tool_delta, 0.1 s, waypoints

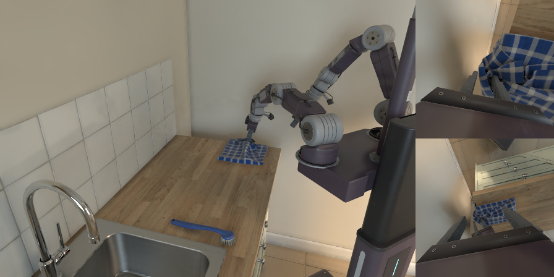R 418 556 1378, -44 88 16, -32 1 -95, 100. L 222 716 1524, -13 93 34, -34 28 -90, 40. Camera 744, -1 43 90, 100 1 0

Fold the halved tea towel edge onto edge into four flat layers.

R500500501500500500500 L498498496500500500505
